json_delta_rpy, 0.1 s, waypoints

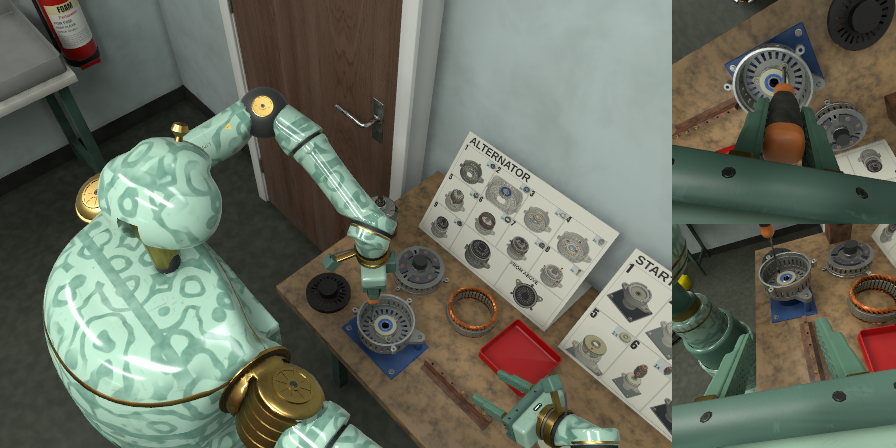R 396 -376 223, -1 88 -48, 100 1 -1, 60. L 380 -67 222, 3 -1 -100, 64 77 1, 29. Base. Camera -71 -521 1283, 38 47 -80, 76 -65 -3

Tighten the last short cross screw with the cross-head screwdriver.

{"right": {"position": {"x": 0.4, "y": -0.4, "z": -0.4}, "rotation": {"roll": 0.3, "pitch": -0.2, "yaw": 0.1}}, "left": {"position": {"x": 0.1, "y": -0.1, "z": 9.7}, "rotation": {"roll": -0.1, "pitch": 0.3, "yaw": 21.8}, "grip": 0.00}, "base": {"forward": 0.1, "left": 0.5, "turn_left": 0.0}}
